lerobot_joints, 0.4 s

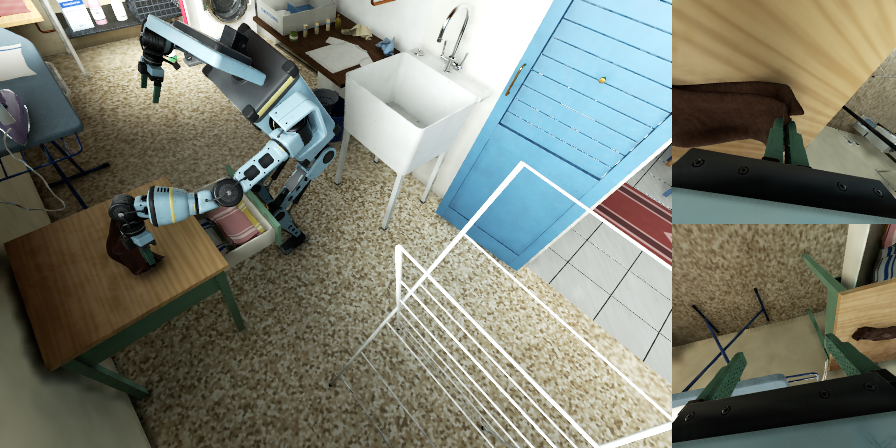R joints 117 76 -52 140 91 -100 62, 406 -316 962, 41 0 -91, 0 100 0, 110. L joints 103 11 -47 45 24 -102 34, 708 284 762, 8 38 -92, -30 89 34, 5. Torso joints 292. Base. Camera 645 1052 1806, -43 -40 -81, -77 62 10
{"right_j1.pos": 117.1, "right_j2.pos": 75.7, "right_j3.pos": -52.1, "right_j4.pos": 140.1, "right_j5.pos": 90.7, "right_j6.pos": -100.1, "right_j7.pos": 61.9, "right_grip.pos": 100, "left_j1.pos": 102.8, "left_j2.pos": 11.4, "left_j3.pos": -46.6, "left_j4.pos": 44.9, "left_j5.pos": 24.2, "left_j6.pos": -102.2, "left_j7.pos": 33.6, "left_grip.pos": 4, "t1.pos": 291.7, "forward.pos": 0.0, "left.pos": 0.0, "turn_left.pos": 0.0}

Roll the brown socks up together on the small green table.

{"right_j1.pos": 117.1, "right_j2.pos": 75.8, "right_j3.pos": -52.1, "right_j4.pos": 140.1, "right_j5.pos": 90.7, "right_j6.pos": -100.0, "right_j7.pos": 61.9, "right_grip.pos": 100, "left_j1.pos": 104.0, "left_j2.pos": 9.9, "left_j3.pos": -47.9, "left_j4.pos": 42.2, "left_j5.pos": 23.0, "left_j6.pos": -102.5, "left_j7.pos": 33.2, "left_grip.pos": 4, "t1.pos": 291.7, "forward.pos": 0.0, "left.pos": 0.0, "turn_left.pos": 0.0}
